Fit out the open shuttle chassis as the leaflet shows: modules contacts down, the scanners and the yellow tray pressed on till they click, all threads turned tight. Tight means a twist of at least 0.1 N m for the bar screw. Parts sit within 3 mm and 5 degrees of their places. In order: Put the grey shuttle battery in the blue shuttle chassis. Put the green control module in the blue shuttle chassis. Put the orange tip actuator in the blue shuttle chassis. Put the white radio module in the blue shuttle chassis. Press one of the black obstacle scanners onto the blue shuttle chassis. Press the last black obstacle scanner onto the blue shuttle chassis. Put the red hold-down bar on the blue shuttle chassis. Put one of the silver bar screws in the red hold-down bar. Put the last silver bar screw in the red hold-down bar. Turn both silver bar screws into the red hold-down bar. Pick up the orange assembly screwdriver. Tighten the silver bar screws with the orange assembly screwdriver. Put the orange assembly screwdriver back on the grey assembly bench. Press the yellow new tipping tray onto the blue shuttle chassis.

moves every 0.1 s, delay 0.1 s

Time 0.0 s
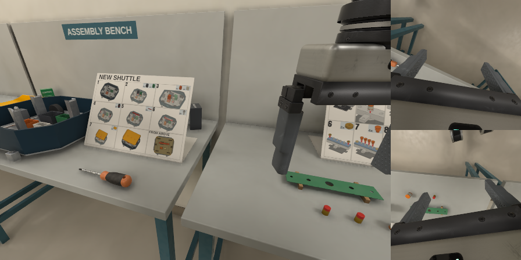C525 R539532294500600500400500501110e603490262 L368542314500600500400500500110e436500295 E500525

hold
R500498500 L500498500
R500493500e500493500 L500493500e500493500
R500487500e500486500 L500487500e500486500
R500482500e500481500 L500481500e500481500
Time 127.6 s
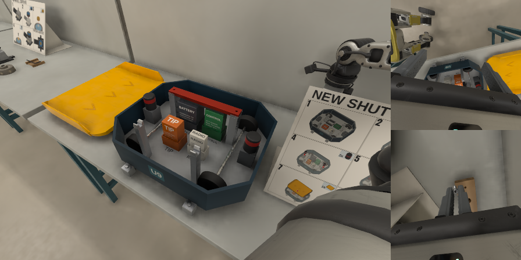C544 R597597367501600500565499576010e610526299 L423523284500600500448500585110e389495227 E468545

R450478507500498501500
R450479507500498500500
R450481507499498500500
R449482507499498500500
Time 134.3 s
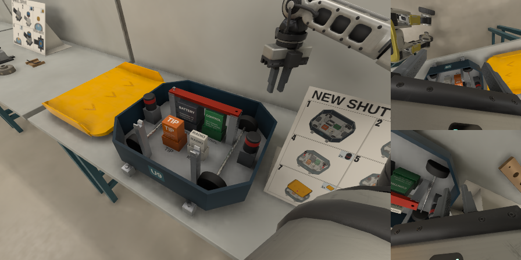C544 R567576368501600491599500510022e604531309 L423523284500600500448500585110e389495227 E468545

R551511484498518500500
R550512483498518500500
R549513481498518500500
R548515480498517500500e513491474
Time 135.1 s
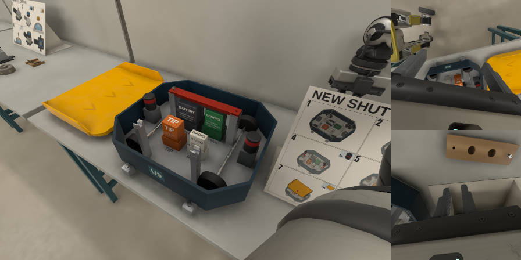C544 R610588351494599487590500456022e616522286 L423523284500600500448500585110e389495227 E468545

R546518479498518501500
R546517479499517501500e503501491
R543516481499516501500e502505495
R538514484499515500500
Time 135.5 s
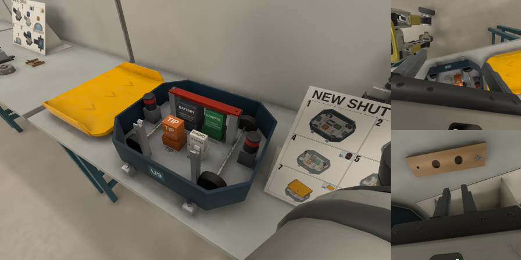C544 R631596341488598487575500433022e617522282 L423523284500600500448500585110e389495227 E468545

R526510489499510500500
R515506493499506500500
R507503497
R503501499
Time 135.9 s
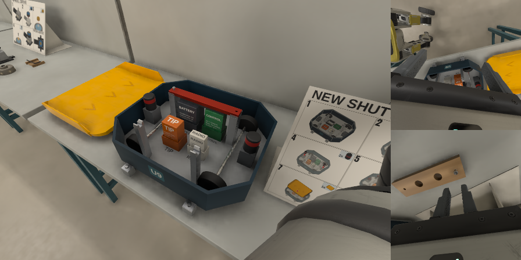C544 R641600337485598488565500424022e617523283 L423523284500600500448500585110e389495227 E468545

hold
hold
hold
R500505500
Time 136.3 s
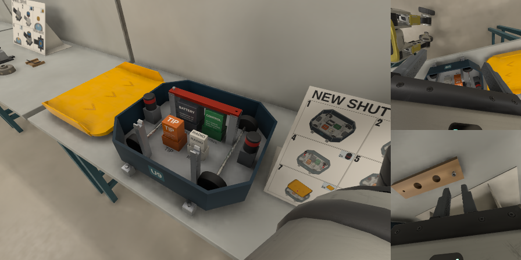C544 R641600337486598488565500424022e617523283 L423523284500600500448500585110e389495227 E468545

R501512501
R502519503
R502524503
R501523502
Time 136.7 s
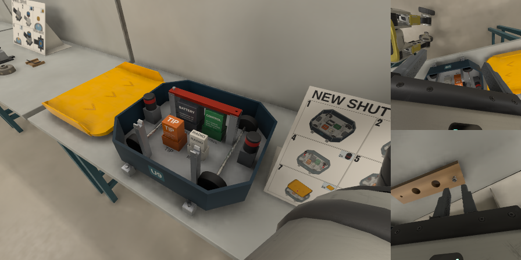C544 R642607337486598487565500424022e616525286 L423523284500600500448500585110e389495227 E468545

R501518500
R501512500
R499507499
R499503499
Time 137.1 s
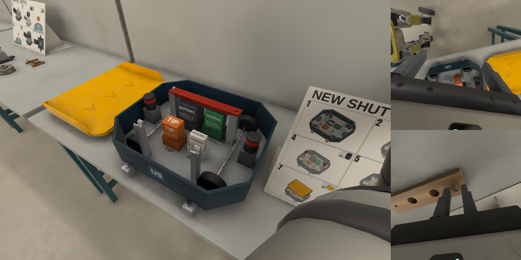C544 R642614337486598488565500424022e615528290 L423523284500600500448500585110e389495227 E468545

R500501499
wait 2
R500500501500500500478
hold
R500500500
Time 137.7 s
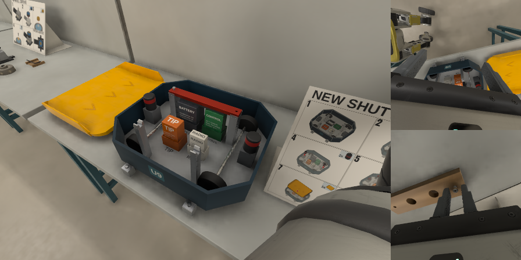C544 R642614337486598488565500424010e615528290 L423523284500600500448500585110e389495227 E468545

hold
R500499500
R500493500
R500485500
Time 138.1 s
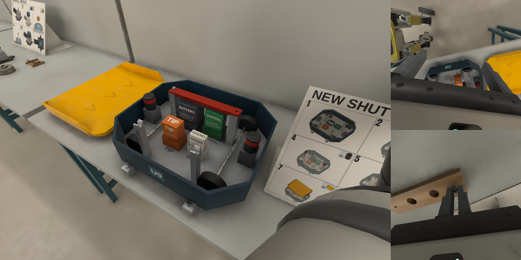C544 R642613337486598488565500424009e615527290 L423523284500600500448500585110e389495227 E468545

R500475499
R497468500500497500500e505492484
R485465504500492500500
R472466509500488501500
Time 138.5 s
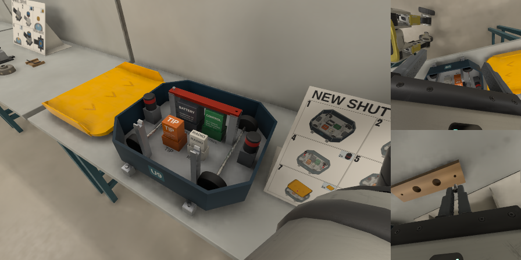C544 R639600338487598487569500428009e617523283 L423523284500600500448500585110e389495227 E468545

R463472512500486501500
R457478514500486500500
R455482515499487500500
R454483515499487501500
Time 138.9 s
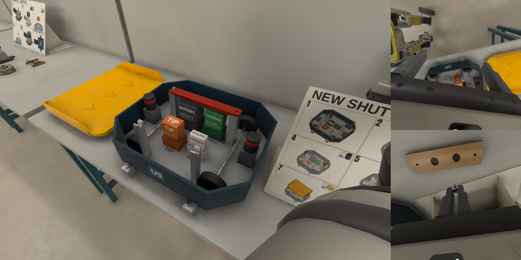C544 R621589344490598485582499443009e616520283 L423523284500600500448500585110e389495227 E468545

R454484515500487501500
R454485515500488500500
R454485515500488500500e495511517
R454485515500488501500
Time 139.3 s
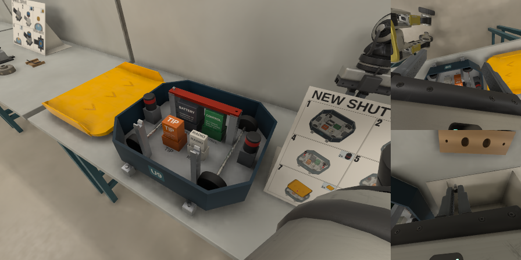C544 R601582351493598483592499460009e615523289 L423523284500600500448500585110e389495227 E468545

R453485514500487501500
R453486512499487500500
R452487509499487500500
R451489507500487501500
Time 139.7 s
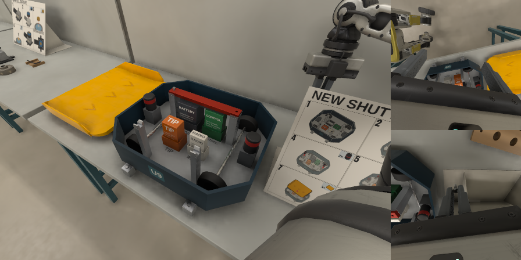C544 R580576356497598481598499479009e610528300 L423523284500600500448500585110e389495227 E468545

R450491504500488501500
R450492501500487500500
R450493499500487500500
R450495496500488500500
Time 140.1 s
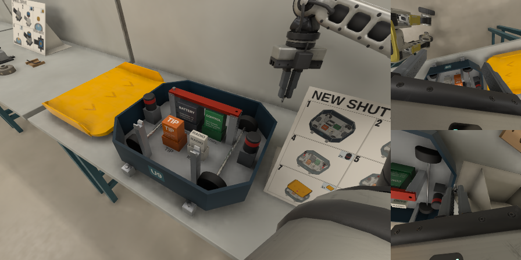C544 R558572357500598481600500499009e601532312 L423523284500600500448500585110e389495227 E468545

R451497493500487500500
R451498492500487501500
R455499492500489501500
R463501492500491500500e478502516
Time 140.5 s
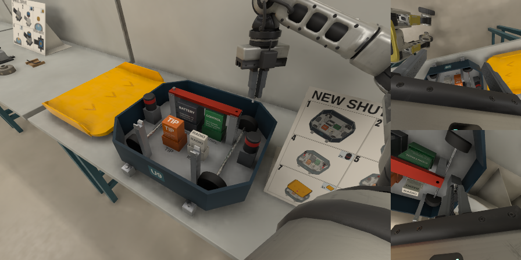C544 R537571354503598482598500518009e590536322 L423523284500600500448500585110e389495227 E468545

R478506495500495500500e489498508
R492509498500498500500e497499502
R499507500
R500504500
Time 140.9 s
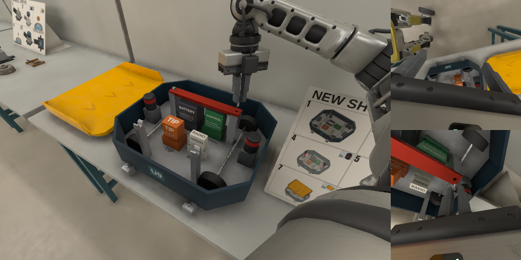C544 R531574353505598482597499523009e586536324 L423523284500600500448500585110e389495227 E468545

hold
R500500500
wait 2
R500503501499500501500
R500506501
